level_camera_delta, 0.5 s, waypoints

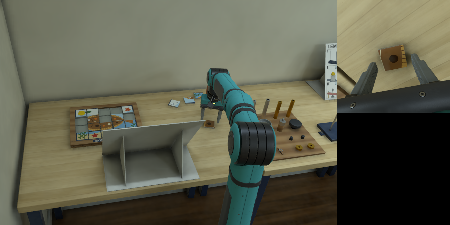R 264 975 1237, 0 100 0, -99 0 11, 65. Base. Camera 1010, 4 61 79, 100 -7 0

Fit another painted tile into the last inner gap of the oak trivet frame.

R500517500500500500500 B500500500
